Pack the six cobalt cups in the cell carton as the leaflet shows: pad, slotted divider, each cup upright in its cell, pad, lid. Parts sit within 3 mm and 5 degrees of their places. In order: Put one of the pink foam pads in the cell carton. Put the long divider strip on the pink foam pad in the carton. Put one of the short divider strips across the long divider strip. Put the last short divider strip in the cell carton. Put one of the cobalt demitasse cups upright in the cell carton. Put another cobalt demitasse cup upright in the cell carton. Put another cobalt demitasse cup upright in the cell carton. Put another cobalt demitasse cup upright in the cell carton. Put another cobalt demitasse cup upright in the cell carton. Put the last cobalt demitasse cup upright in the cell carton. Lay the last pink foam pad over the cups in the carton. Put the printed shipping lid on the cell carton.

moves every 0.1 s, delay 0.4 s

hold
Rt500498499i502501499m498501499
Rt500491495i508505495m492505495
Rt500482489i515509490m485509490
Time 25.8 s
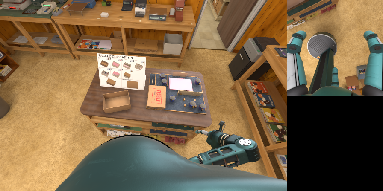C556 R596682288506600504555500417148t500416653i573542653m427542653e540636253

Rt500479486i519511487m481511487
Rt500483487i516509488m484509488
hold
Rt500497496
Rt500500499
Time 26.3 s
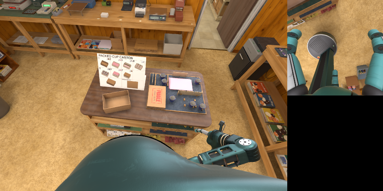C556 R596682288506600504555500417148t500404646i582547647m418547647e540636253

Rt500504503i499500500m501500500
R501498504501498498500t500510509i494496504m506496504
R502496509501494495500t500513511i489494508m511494508
R502494515502490492500t500512509i489494508m511494508
R503493520503487490500t500507504i491495507m509495507
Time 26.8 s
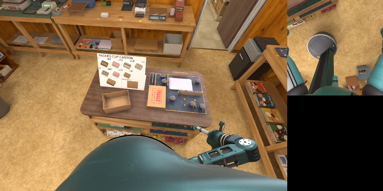C556 R596682288506600504555500417148t500391635i595555637m405555637e540636253

R504492522503486489500t500504502i494496505m506496505
R504491523503485489500t500502501i495497503m505497503
R504491522503485488500i497498502m503498502
R503491522502485488500t500502501
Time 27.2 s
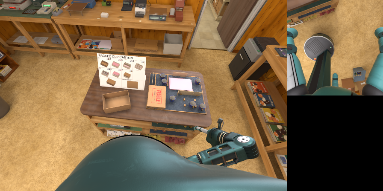C556 R597680292512599507562498422148t500403645i586550643m414550643e539636255

R501491521501485489500t500501500i495497503m505497503
R501491521501486489500t500506502i487493505m513493505
R500491521501486488500t500500501i498499501m502499501
R499491520500485488500i504502498m496502498
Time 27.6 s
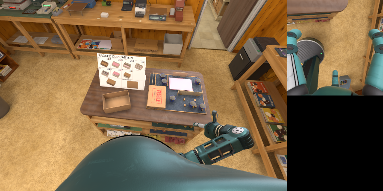C556 R599677301525596514575490435148t500408648i580546648m420546648e538636257

R498491519500485489500
R497492518500485489500
R497492518499485489500
R496492518498485488500
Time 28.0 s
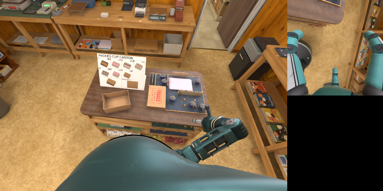C556 R600672311539589524585475454148t500412649i571541652m429541652e537636261

R495492517498485488500
R494492517498485489500
R494492516497486489500
R494493515497486489500
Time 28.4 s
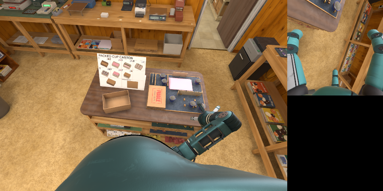C556 R599669319546583532588462472148t500409649i578545649m422545649e535636263

R493494515497485489500
R492494515496485489500
R491494514496486489500
R490494513495486489500
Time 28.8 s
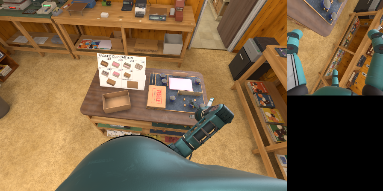C556 R597665327552575541583444496148t500409649i579545649m421545649e533636266

R489495512495485489500
R489495512495485489500
R489496511494486490500
R488496511494486490500
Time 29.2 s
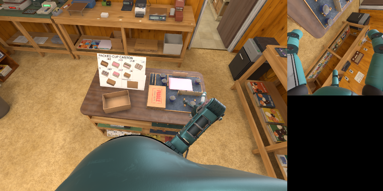C556 R594662334554568549571432517148t500409649i579545649m421545649e530637268

R487496511494486490500
R486497510493486490500
R485498510493486490500
R484498509493485491500
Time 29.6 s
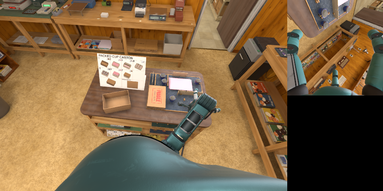C556 R589660339553564556553424537148t500409649i579545649m421545649e527637270

R484499508492485491500
R484500507492486491500
R483500507492486491500
R482500507491486491500
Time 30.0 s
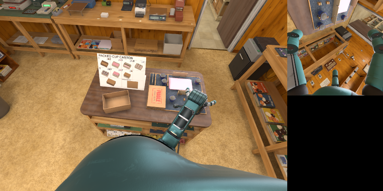C556 R584658344550562560534422552148t500409649i579545649m421545649e524638271

R482501507491486491500
R482501506491486492500
R482501506491486493500
R483502506490486493500
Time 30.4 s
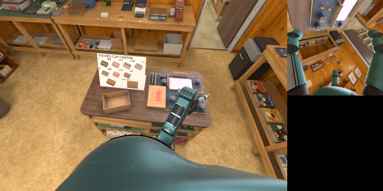C556 R575658347544563564507426567148t500409649i579545649m421545649e520638272

R487502505493490494500
R494500502497496497500
hold
hold
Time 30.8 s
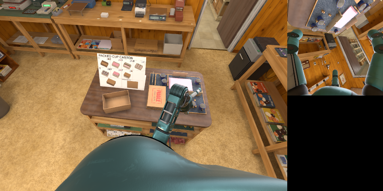C556 R567659350539567564483437576148t500409649i579545649m421545649e517638273

R499500500499499500500
R493501503496494498500
R487502506492488495500
R484502507490485494500
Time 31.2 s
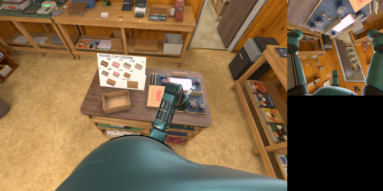C556 R564659351537569563473444578148t500409649i579545649m421545649e515638274

R483501507490485494500
R483501507490485494500
R484500508491485494500
R485499509491485494500
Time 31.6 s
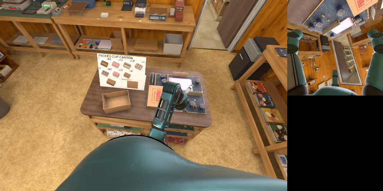C556 R561659352533571562463450578148t500409649i579545649m421545649e514638275

R486499510491485495500
R486499510491484495500
R486499510492484495500
R486498511492484495500
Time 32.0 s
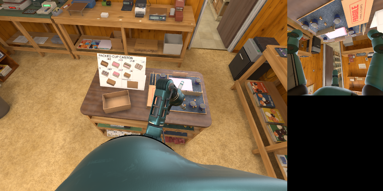C556 R554660355527578557442465574148t500409649i579545649m421545649e512637278

R486498511493484496500
R487498512493483496500
R487498512493483496500
R487498512494483496500
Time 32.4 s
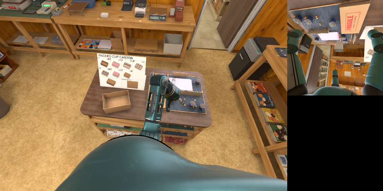C556 R548660359521583553425478563148t500409649i579545649m421545649e510636281

R487497513495482496500
R487498512494482496500
R487498512494483497500
R487498512495483497500
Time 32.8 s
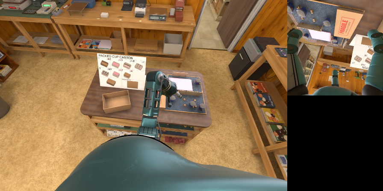C556 R542659364514587547411490544148t500409649i579545649m421545649e509634285

R487498512495482497500
R487498512495482498500
R486498512495482498500
R486498511495482498500
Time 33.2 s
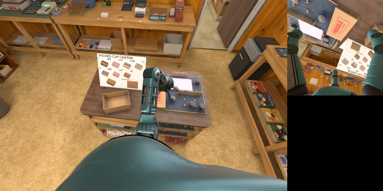C556 R535658370506591541401499516148t500409649i579545649m421545649e508632289

R486498511495482499500
R487499511496482499500
R487499511496482499500
R486499511496482500500
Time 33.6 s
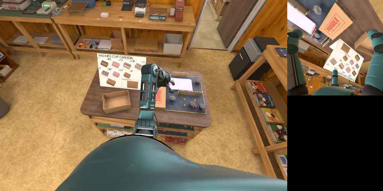C556 R529658375500594534401504489148t500409649i579545649m421545649e507629292

R486499511496482501500
R486499511496482501500
R486499511496482501500
R486499510497482501500
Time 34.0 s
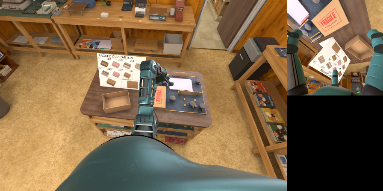C556 R524657379494596527406504465148t500409649i579545649m421545649e506626296

R486499510497482501500
R486500510497482502500
R486499511497481503500
R486500510497481503500
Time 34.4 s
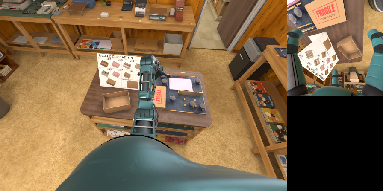C556 R517657384486598517421500438148t500409649i579545649m421545649e506622301

R486500510497482503500
R486500509497483503500
R487499509498484503500
R490500507499488502500
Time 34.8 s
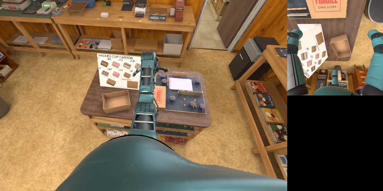C556 R510657388481598507442494419148t500409649i579545649m421545649e507617306

R494500504499492502500
R497500502
R499499501500499500500
R500499500
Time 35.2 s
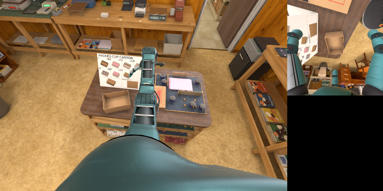C556 R504657392476597496466488407148t500409649i579545649m421545649e507609312

hold
hold
B500500496
B499500490
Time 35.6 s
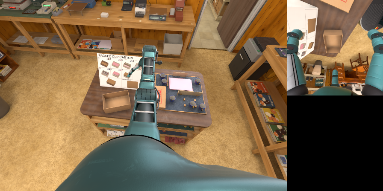C556 R502657393475597493473486405148t500409649i579545649m421545649e507606315

B498500482
B497500474
R501500499 B496500466
B495500460
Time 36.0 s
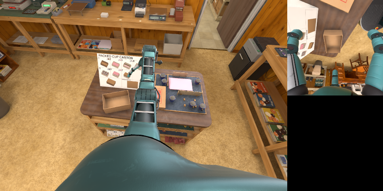C556 R502657393475597494473487405148t500409649i579545649m421545649e507606315

R501500500 B495500454
R501500500 B494500448
B494500441
B493500436
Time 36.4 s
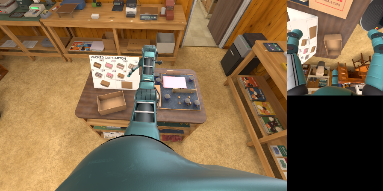C556 R502657393475597493473487405148t500409649i579545649m421545649e508606314

R501499499 B492501432
B492501428
R501499499 B492501424
B491501422
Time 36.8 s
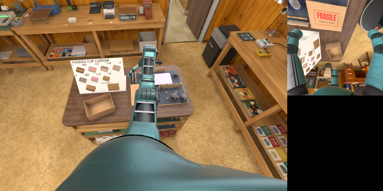C556 R503657393475597493473487405148t500409649i579545649m421545649e510606314

B490501419
R500500500 B491501418
B491501417
B491501416
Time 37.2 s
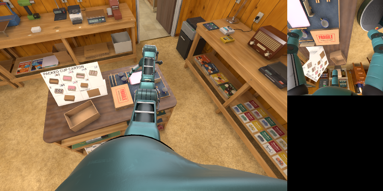C556 R503657393475597493473487405148t500409649i579545649m421545649e508606314

B490501416
B491501418
B491501420
B491501422
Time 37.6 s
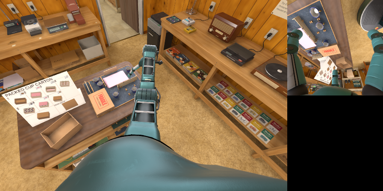C556 R503657393475597493473487405148t500409649i579545649m421545649e508606315

B491501426
B492501429
B493501433
B494501438
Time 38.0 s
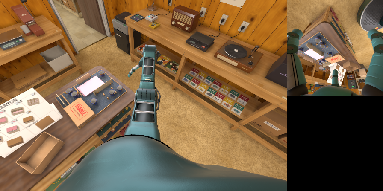C556 R503657393475597493473487405148t500409649i579545649m421545649e508606315

R499500500 B494501444
B494501449
B495500455
B496500462
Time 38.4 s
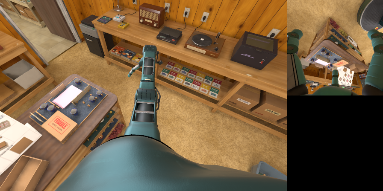C556 R503657393475597494473487405148t500409649i579545649m421545649e508606315

R499500500 B497500469
B497500476
R498500501 B498500483
R498500500 B499500491
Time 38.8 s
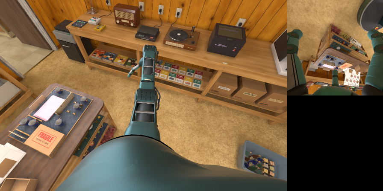C556 R503657393475597494473487405148t500409649i579545649m421545649e508606315

B501500499
B505500507
B510500517
B515501526
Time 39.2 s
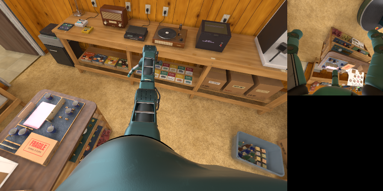C556 R502657393475597493473487405148t500409649i579545649m421545649e507606314

R498502502 B520501535
R497501502 B526501542
B530502549
B534502557
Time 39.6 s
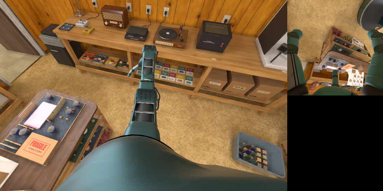C556 R502656393475597494473487405148t500409649i579545649m421545649e507606315

B538502563
B541503568
R498501501 B543503574
B545503576
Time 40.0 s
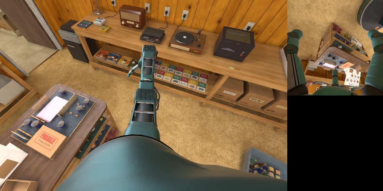C556 R502657393475597494473487405148t500409649i579545649m421545649e504606317

B546504579
B547504581
R498499499 B547504580
R499499499 B546504578
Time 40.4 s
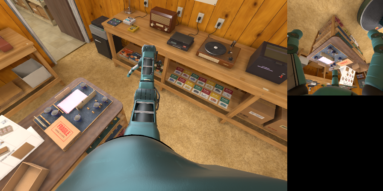C556 R501657393475597493473487405148t500409649i579545649m421545649e507606315

B545504577
B543503573
B541503569
B538503564
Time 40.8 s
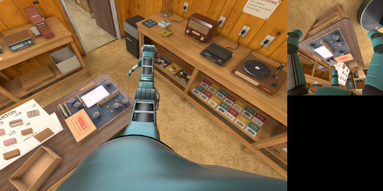C556 R501657393475597493473487405148t500409649i579545649m421545649e507606314

B534503559
R501499499 B530502551
B525502541
B520502533
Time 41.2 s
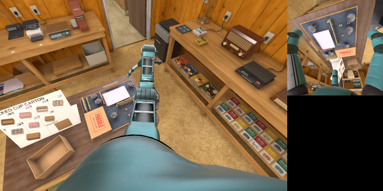C556 R501657393475597493473487405148t500409649i579545649m421545649e507606314

B515501525
R502499498 B511501516
B505501508
R502499499
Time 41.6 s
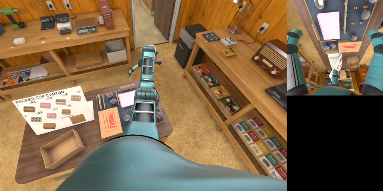C556 R502657393476597493473487405148t500409649i579545649m421545649e507606314

hold
hold
hold
R499501501
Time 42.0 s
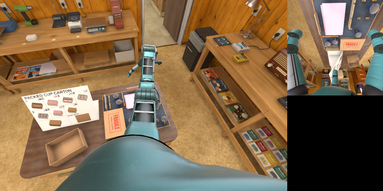C556 R502657393475597493473487405148t500409649i579545649m421545649e507606314

hold
hold
hold
B500500500
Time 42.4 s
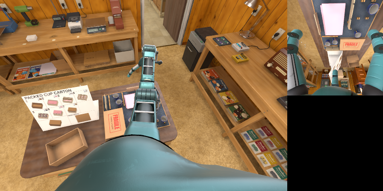C556 R502657393475597494473487405148t500409649i579545649m421545649e507606315

R500501500
R500506500e500506500
R500511500e500512500
R500516500e500517500
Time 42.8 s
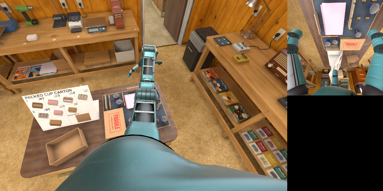C556 R502657393475597493473487405148t500409649i579545649m421545649e507606314

R500520500e500519500
R500525500e500521500
R500525500e500522500
R500523500e500522500
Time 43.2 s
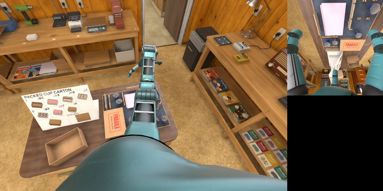C556 R502657393475597493473487405148t500409649i579545649m421545649e507606314

R500521500e500521500
R500519500e500520500
R500520500e500520500
R500521500e500520500
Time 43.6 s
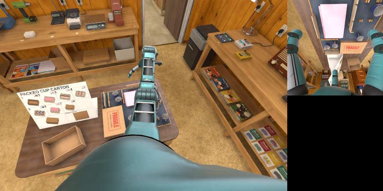C556 R502658393475597493473487405148t500409649i579545649m421545649e507606314

R500520500e500520500
R500519500e500520500
R500520500e500520500
R500519500e500520500
